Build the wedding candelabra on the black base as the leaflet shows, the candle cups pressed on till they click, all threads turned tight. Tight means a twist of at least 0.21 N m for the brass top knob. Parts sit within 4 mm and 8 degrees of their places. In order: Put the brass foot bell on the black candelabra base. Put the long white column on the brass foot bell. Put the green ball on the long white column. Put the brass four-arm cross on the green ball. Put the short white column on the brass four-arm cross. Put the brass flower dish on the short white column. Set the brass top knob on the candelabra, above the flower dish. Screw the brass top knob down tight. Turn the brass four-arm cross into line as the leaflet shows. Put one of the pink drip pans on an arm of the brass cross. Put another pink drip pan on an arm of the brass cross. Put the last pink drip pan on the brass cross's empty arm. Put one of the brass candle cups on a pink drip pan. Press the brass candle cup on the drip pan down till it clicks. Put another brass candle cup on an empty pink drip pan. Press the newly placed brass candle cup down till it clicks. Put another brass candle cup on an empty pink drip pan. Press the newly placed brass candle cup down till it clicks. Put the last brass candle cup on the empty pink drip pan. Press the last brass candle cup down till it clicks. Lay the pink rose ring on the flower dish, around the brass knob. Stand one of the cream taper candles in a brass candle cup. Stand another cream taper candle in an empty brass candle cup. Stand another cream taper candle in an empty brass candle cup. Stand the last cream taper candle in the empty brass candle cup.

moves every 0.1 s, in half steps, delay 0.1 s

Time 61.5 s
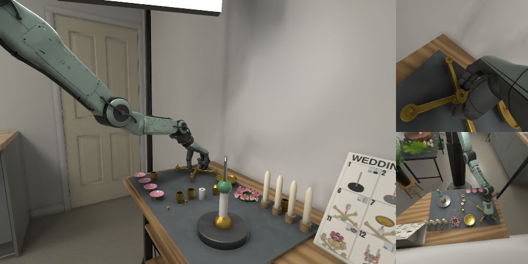C510 R506596512500600500585500553050t520522649i531590650m508591650r487548580e432516425

Rt500504500i500495500m500495500
Rt500504500i500494500m500495500
Rt500505500i500499500m500495500
Rt499505500m500495500
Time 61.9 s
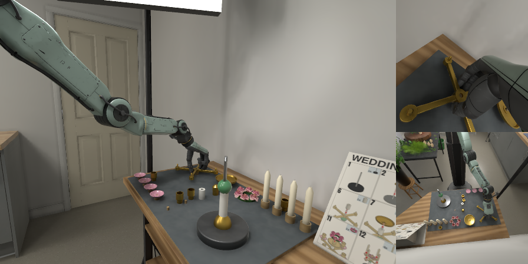C510 R506596512500600500585500553040t520526649i531585650m508585650r487548580e432516425

Rt499500500i499498500m500499500
Rt501514496i499490498m500493497r500500498
Rt502525493i498485496m499488495r500500496
Rt502526492i499485496m499487495
